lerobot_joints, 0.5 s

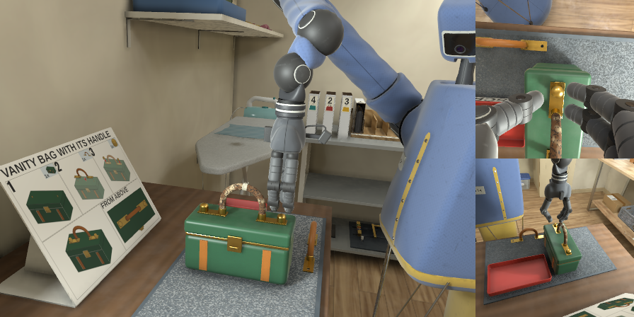R joints 132 -2 -98 111 -63 35 126, 480 257 191, -1 1 -100, 12 99 1, 27, tips 0 -26 176, 15 24 178, -15 24 178. Torso joints 488. Camera 497 1051 496, 10 -96 -27, -99 -12 5
{"j1.pos": 131.9, "j2.pos": -2.4, "j3.pos": -97.9, "j4.pos": 110.7, "j5.pos": -63.5, "j6.pos": 35.2, "j7.pos": 125.8, "grip.pos": 18, "thumb_x.pos": 0.0, "thumb_y.pos": -25.6, "thumb_z.pos": 176.5, "index_x.pos": 15.2, "index_y.pos": 23.8, "index_z.pos": 177.9, "middle_x.pos": -15.2, "middle_y.pos": 23.8, "middle_z.pos": 177.9, "t1.pos": 488.3}

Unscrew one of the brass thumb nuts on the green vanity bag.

{"j1.pos": 130.2, "j2.pos": -3.5, "j3.pos": -98.8, "j4.pos": 111.2, "j5.pos": -63.1, "j6.pos": 32.6, "j7.pos": 126.2, "grip.pos": 18, "thumb_x.pos": 0.0, "thumb_y.pos": -25.4, "thumb_z.pos": 176.5, "index_x.pos": 15.2, "index_y.pos": 24.2, "index_z.pos": 178.0, "middle_x.pos": -15.2, "middle_y.pos": 24.2, "middle_z.pos": 178.0, "t1.pos": 488.3}
